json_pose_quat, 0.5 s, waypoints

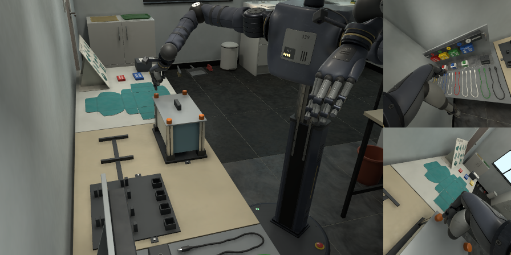R 336 -568 1037, 1 0 -100, -24 -97 0, 0, tips 21 44 81, 18 47 124, 6 43 74, -10 40 66, -22 39 60. L 599 330 1325, 0 0 -100, -100 0 0, 96, tips 15 12 123, 21 -106 124, 4 -106 125, -13 -107 122, -28 -104 102. Base. Camera 1279 595 1638, -63 -62 -48, -70 71 1
{"right": {"position": [0.336, -0.568, 1.037], "rotation": [0.000, -0.993, 0.121, -0.003], "gripper": 0.000, "thumb": [0.021, 0.044, 0.081], "index": [0.018, 0.047, 0.124], "middle": [0.006, 0.043, 0.074], "ring": [-0.010, 0.040, 0.066], "little": [-0.022, 0.039, 0.060]}, "left": {"position": [0.599, 0.330, 1.325], "rotation": [0.000, 0.708, -0.707, 0.000], "gripper": 0.096, "thumb": [0.015, 0.012, 0.123], "index": [0.021, -0.106, 0.124], "middle": [0.004, -0.106, 0.125], "ring": [-0.013, -0.107, 0.122], "little": [-0.028, -0.104, 0.102]}, "base": [0.000, 0.000, 0.000]}

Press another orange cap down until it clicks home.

{"right": {"position": [0.336, -0.568, 1.025], "index": [0.017, 0.048, 0.125], "ring": [-0.010, 0.040, 0.067]}}
